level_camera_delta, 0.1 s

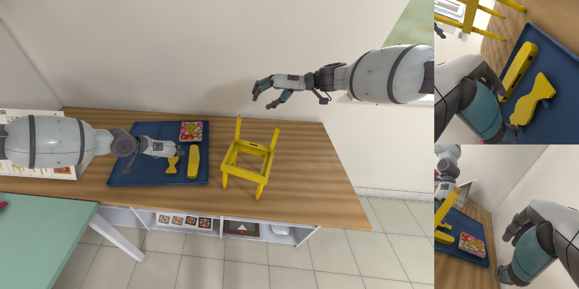R 193 418 658, -48 84 24, -83 -53 18, 50, tips 21 22 154, 30 93 155, 6 94 154. L -209 626 548, 3 82 58, -100 5 -2, 42, tips 21 -15 153, 21 -101 154, 9 -55 93. Base. Head 6 46. Camera 686, 0 72 69, 100 0 0

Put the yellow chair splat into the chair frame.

R500500500500500500501t500501499i500501500m500500500 L500505500500500500501t500500500i500500500m500501500 B500500500
